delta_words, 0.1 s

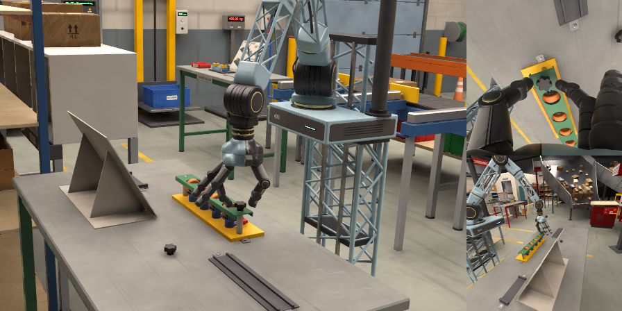R 37 533 1514, 0 100 0, -99 0 -11, 43, tips 0 -34 176, 30 115 165, 0 32 178, -30 122 159. Base. Camera 645, 1 26 97, 100 -3 0

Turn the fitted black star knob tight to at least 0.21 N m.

R left 1 ccw 28 open 1t500500500i500505495m500501500r500503498
